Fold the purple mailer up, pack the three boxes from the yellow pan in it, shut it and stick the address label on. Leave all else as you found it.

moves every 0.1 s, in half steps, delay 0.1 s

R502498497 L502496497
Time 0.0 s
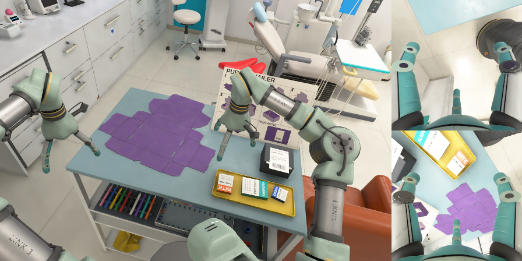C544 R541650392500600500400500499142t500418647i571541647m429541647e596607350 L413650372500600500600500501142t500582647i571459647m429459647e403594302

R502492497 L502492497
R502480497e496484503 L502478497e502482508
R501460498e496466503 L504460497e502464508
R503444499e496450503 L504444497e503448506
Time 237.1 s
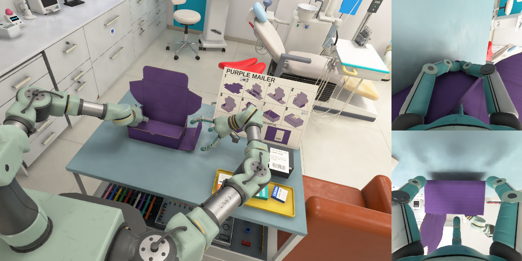C544 R522686437429567523443466425124t500430647i560534647m439535647e552646354 L447695469511567574474431567005t500512644i505502639m487495643e381629400

R471534511
R471528511496498500500
R472518509
R473510508
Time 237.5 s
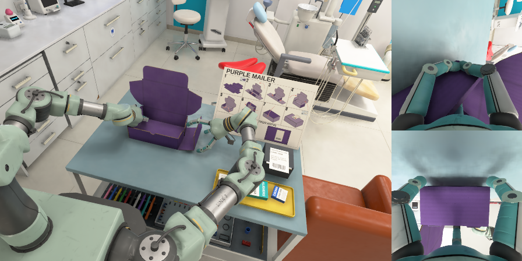C544 R517691439429567521444464425124t500430647i560534647m439535647e548649357 L447695469511567574474431567005t500512644i505502639m487495643e381629400

R476502505
R477496503
R479486504
R482480504501500498500
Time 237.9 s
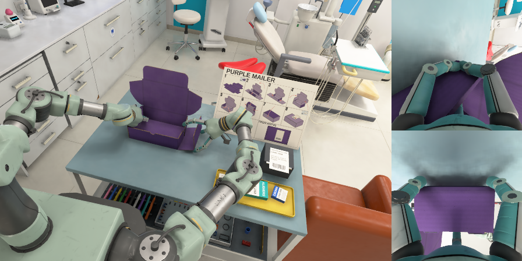C544 R513691440429567521444464426124t500430647i560534647m439535647e547649357 L447695469511567574474431567005t500512644i505502639m487495643e381629400

R484472505500500496500
R482472504500498496500
R479470504500498496500
R476472505
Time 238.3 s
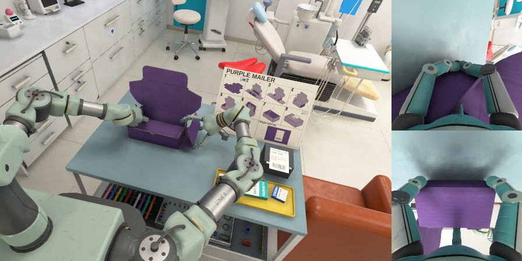C544 R510686440430569521444465425124t500430647i560534647m439535647e547646358 L447695469511567574474431567005t500512644i505502639m487495643e380629400

R474472506
R471476507501498498500
R467480507501498494500i500501500
R464486507499498490500
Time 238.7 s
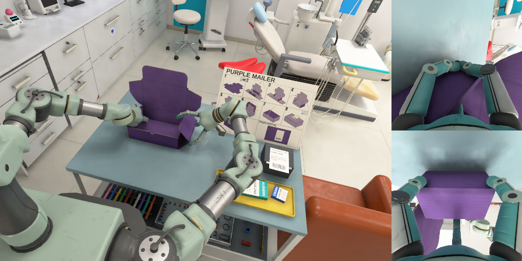C544 R506682441432570520444467424124t500430647i561534647m439535647e546644359 L447695469511567574474431567005t500512644i505502639m487495643e380629400

R463492509497500485500
R461496508496498482500t500501500
R461500508496498482500
R466504508497498485500
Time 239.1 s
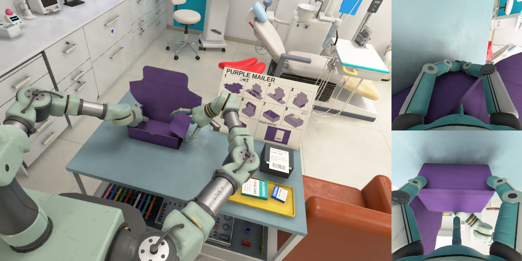C544 R499681443439577518441471424125t500430647i561535647m439535647e543641362 L447695469511567574474431567005t500512644i505502639m487495643e381629400

R478504506499500490500
hold
hold
hold
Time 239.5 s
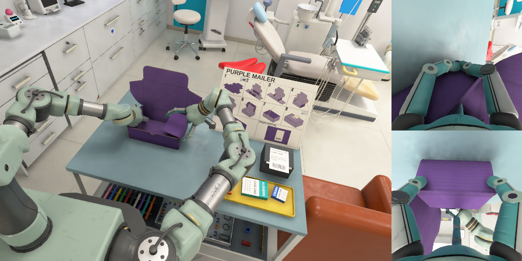C544 R497682443442580518440474424125t500430647i561535647m439535647e541640364 L447695469511567574474431567005t500512644i505502639m487495643e381629400

R497502501501500498500t500509500i493496500m507496500
R497502501504500497500t500512500i490494500m510494500
R498504499506500497500t500511500i490494500m510494500
R498502499507500499500t500507500i490494500m510494500
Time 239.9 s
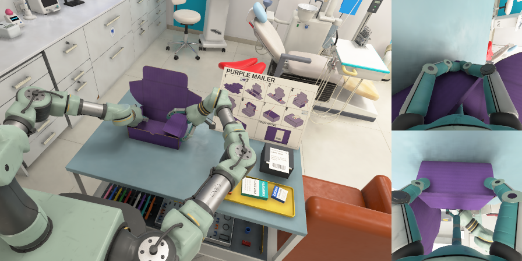C544 R497682443443580520440476424106t500439646i554530647m448530647e542640363 L447695469511567574474431567005t500512644i505502639m487495643e380629400

R498502499507500499500t500505500i489494500m510494500
R499500502507500499500t500505500i489494500m510494500
R499500502506502497500t500507500i489495500m510494500
R498500503508502498500t500508500i489495500m504498500
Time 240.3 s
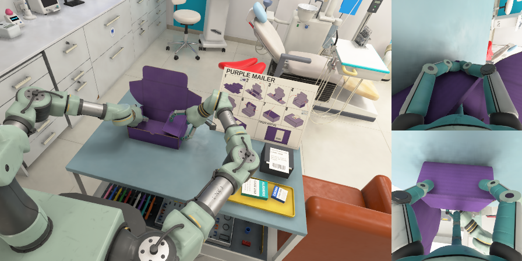C544 R498683443444580523439480423087t500445646i547525646m460523647e544641361 L447695469511567574474431567005t500512644i505502639m487495643e380629400

R496502503508502498500t500508500i489496500m504498500
R496502503508500498500t500509500i494499500
R496502503506500497500t500505500i495499500
R496502503506502497500t500505500i495499500
